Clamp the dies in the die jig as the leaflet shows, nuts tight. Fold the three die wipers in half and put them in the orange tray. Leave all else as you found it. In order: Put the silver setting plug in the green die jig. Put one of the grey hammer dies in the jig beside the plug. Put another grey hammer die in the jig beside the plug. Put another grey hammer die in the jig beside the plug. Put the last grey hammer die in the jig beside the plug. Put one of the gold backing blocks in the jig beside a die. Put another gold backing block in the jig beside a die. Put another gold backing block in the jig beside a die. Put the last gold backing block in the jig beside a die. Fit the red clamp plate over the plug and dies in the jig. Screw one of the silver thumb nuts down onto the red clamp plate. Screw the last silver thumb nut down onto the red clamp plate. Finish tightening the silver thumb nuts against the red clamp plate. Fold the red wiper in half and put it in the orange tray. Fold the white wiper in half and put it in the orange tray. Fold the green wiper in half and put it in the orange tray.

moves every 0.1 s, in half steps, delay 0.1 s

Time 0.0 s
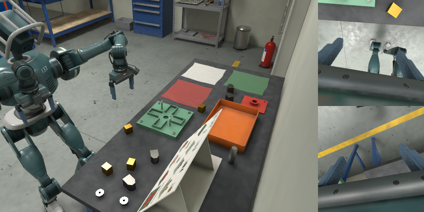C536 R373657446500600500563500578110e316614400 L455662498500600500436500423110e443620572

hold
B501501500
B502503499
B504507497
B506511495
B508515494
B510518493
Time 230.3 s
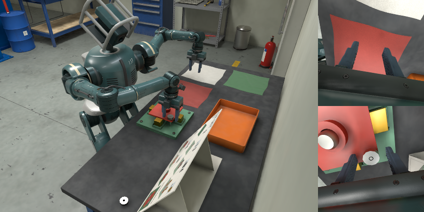C536 R513688481500600498586499449059e450633442 L558681591496600492587499450050e506640646

hold
R500500500500500500497
hold
R500500500500500500497
hold
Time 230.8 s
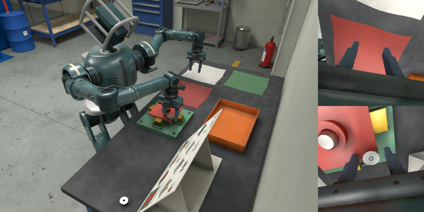C536 R513688481500600498586499449050e450633442 L558681591496600492587499450050e506640646

R500500500500500500497
hold
R500500500500500500497
hold
R500500500500500500497
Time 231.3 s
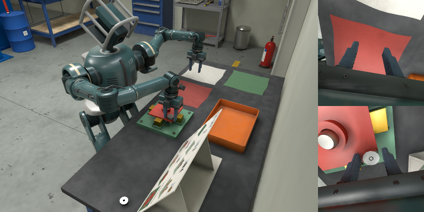C536 R513688481500600498586499449044e450633442 L558681591496600492587499450050e506640646

hold
R500500500500500500497
hold
R500500500500500500497
hold
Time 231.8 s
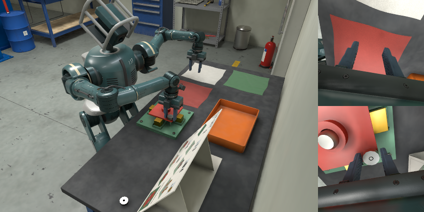C536 R513688481500600498586499449035e450633442 L558681591496600492587499450050e506640646

R500500500500500500497
hold
R500500500500500500497
hold
R500500500500500500497
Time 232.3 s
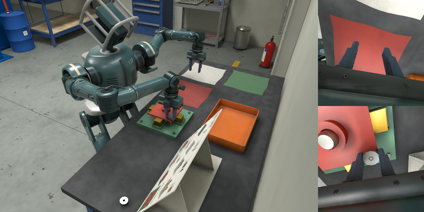C536 R513688481500600498586499449029e450633442 L558681591496600492587499450050e506640646

hold
R500500500500500500497
R500500500500500500497
R500500500500500500497
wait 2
R500500500500514500500
R500500500500546500500
R500500500500572497500
R499500502500582497500
R499500502500582497500
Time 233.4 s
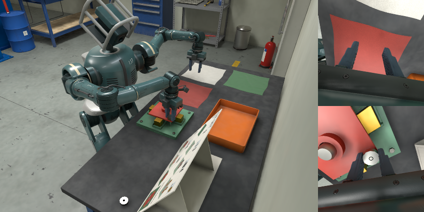C536 R513688481499600498563499422029e450633443 L558681591496600492587499450050e506640646

R499500502500582497500
R500500500500582497500
R500500500500582497500
R500500500498584499500
R500500500500472500500
